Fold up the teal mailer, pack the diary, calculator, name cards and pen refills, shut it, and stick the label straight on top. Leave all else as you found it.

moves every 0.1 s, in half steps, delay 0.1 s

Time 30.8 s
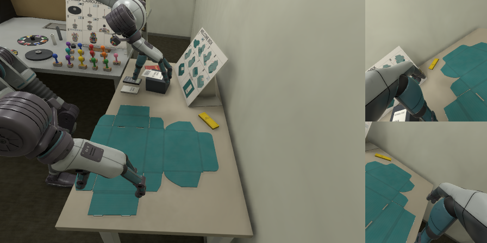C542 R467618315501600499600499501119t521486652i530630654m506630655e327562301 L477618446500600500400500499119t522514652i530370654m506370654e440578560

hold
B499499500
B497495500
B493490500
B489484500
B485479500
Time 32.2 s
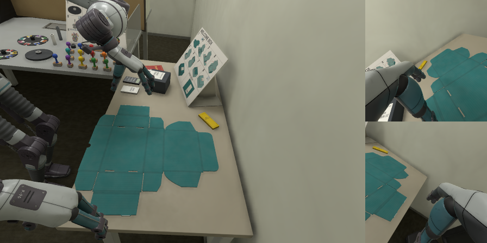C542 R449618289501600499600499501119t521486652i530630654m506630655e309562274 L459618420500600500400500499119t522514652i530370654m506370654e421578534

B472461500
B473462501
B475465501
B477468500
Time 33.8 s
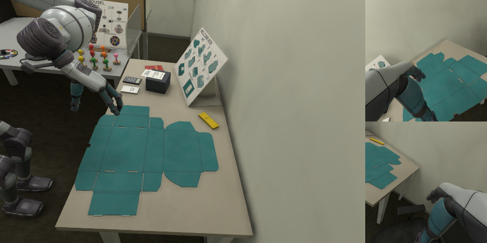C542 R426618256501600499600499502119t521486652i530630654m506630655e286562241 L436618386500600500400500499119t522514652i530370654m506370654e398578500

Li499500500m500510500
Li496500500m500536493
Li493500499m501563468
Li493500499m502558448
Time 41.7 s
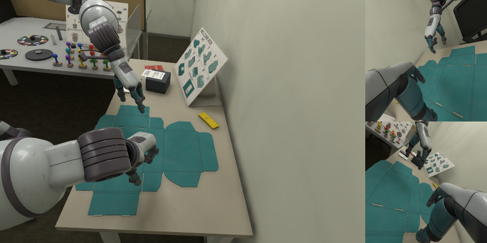C542 R485630338516599504533491594048t522510653i522602653m508555593e366593281 L464626408510599501425507566060t522497653i522388655m508446593e389566527

R512518502500484498500t500503494 L551510538500536496500t500494500i500505500
R510522502502486498500t500501496i501497492 L547514538500536496500i500506498
R508524502504488498500t500503493i501496492 L549512538500534496500t500495497i500506496
R508526502506490498500t501504497i500498501m500500499 L547516536502534496500t500492490i500505492
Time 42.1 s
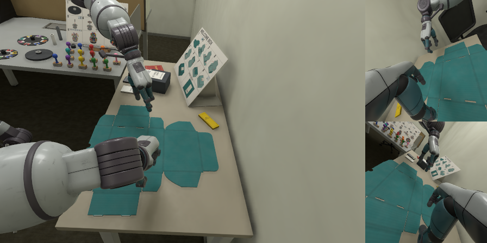C542 R488634338516598507521490597038t523518644i523597644m508555593e370593285 L474628415513599499445508583050t522490653i522395654m508446593e389560530

R506528500506492498500t501510496i501493500m500500497 L543520530502534496500t501490485i500505492
R506530498506492498500t501502495i501498494m500500499 L537526525500534494500t500496492i501504492
R502532500506492498500t500500499i500501500 L529536521496528494500t501497492i502504492
R502534500506492498500t500502499i500498500m500500498 L523544517492520494500t502496493i502504492e494538488
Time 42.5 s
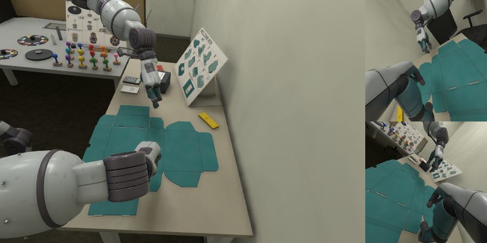C542 R489639339517598513514485598026t524526637i524591640m508555591e372595289 L482632421515599496466509594035t523480641i522403644m508446593e390562527

R502534500506492498500t500499497i500499497m500500501 L512552510490516494500t501496493i501504493
R502532500506492498500t500499500i500500499 L508556504490516492500t500496499i500503501m500500498
R500534500506492498500t500504499i500497498m500500499 L504564502490516494500t499501500i500500499m500500499
R502530500504492496500t500501499i500500498m500500501 L504560502490514494500t500498499i500502499
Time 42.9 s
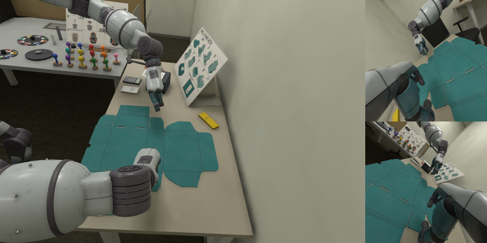C542 R490646339517597518508480598028t524525635i524591637m508554592e373597292 L486642423518597487480516597029t524476634i524408636m508446593e388572525

R502518500502496498500t500500499i500500499m500500501 L502538500492510496500t501497501i501504498m500500499
Rt501504498i501496499m500500498 Lt500500499i500499499m500500501
R500498500500500500500t500500499i500500499m500500501 Lt500501500i500501499
Rm500500501 L498500500t500500498i500499499
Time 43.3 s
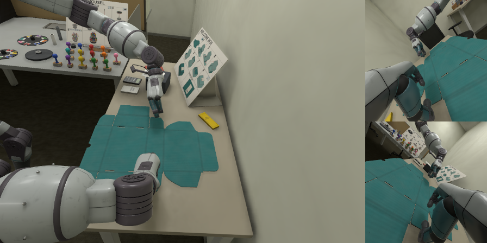C542 R490650339518596521504478597025t524527634i525590637m508555592e374598295 L487650423520596480488522597025t524474635i525410636m509446592e386580521

R500502500
hold
hold
hold
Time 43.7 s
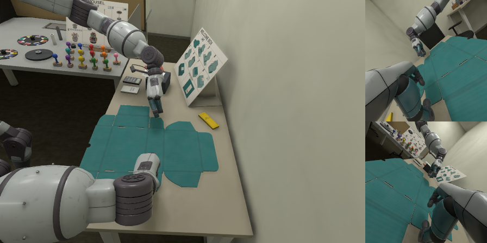C542 R490650339518596521504478598025t524527634i525590635m508554593e374598295 L486650423520596481488522597026t524474633i525410635m508446593e386580521

R500500500 L500500502
hold
L502500500
hold
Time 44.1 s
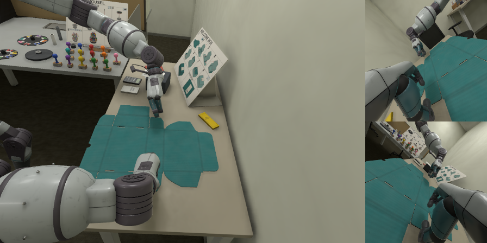C542 R490650339518596521504478598026t524527634i525590635m508554593e374598295 L486650423520596481488522597026t524474633i525409635m508446593e386580521

hold
R502514496500492510500 L500514500500508510500
R502528492501486520500 L500526498501514520500
R504536494501484524500 L502536496499518524500e532506437
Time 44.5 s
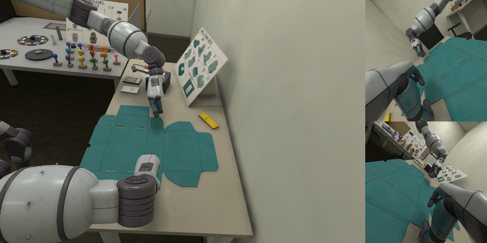C542 R490652339514597522502478598026t524527634i525590635m508555593e375597296 L486651423515597480490522597026t524474633i525409635m508446593e387581520

R502534494499486522500 L504534496499516522500e530504439
R500524496499490514500 L502524498501510514500
R498516498 L498516498
R496516500t500499500 L498512500
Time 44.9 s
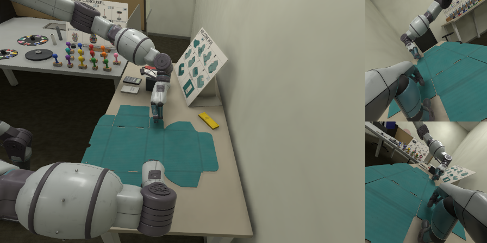C542 R490658338500598522496478597025t524527633i525590635m508555593e388590308 L486658423501598478496522598026t524474633i525409635m508446593e392583508

R498520500 L500514500
R500520500500500502500 L502512500
Rt502498502 Lt500501501
Rt502497502
